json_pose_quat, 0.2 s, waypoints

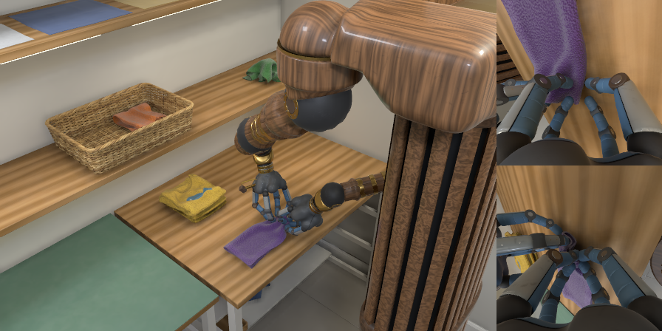R 454 -145 37, 63 0 -78, -55 71 -44, 2, tips 0 -9 179, 9 -1 175, -4 12 179, -21 -2 172. L 533 -155 26, -33 10 -94, 84 49 -24, 40, tips 0 29 178, 30 0 179, 0 -30 179, -30 0 179. Base. Camera -402 918 1196, 59 -59 -55, -72 -69 -3
{"right": {"position": [0.454, -0.145, 0.037], "rotation": [0.307, -0.360, 0.872, -0.127], "gripper": 0.002, "thumb": [0.000, -0.009, 0.179], "index": [0.009, -0.001, 0.175], "middle": [-0.004, 0.012, 0.179], "ring": [-0.021, -0.002, 0.172]}, "left": {"position": [0.533, -0.155, 0.026], "rotation": [0.170, -0.506, -0.845, 0.042], "gripper": 0.040, "thumb": [0.000, 0.029, 0.178], "index": [0.030, 0.000, 0.179], "middle": [0.000, -0.030, 0.179], "ring": [-0.030, 0.000, 0.179]}, "base": [0.000, 0.000, 0.000]}

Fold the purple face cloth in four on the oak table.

{"right": {"position": [0.455, -0.145, 0.036], "rotation": [0.306, -0.361, 0.872, -0.124], "gripper": 0.000, "thumb": [0.000, 0.022, 0.155], "index": [-0.027, 0.000, 0.145], "middle": [0.000, -0.030, 0.143], "ring": [0.004, 0.000, 0.154]}, "left": {"position": [0.533, -0.155, 0.025], "rotation": [0.169, -0.500, -0.848, 0.043], "gripper": 0.039, "thumb": [0.000, 0.028, 0.179], "index": [0.027, 0.000, 0.179], "middle": [0.000, -0.028, 0.179], "ring": [-0.027, 0.000, 0.179]}}
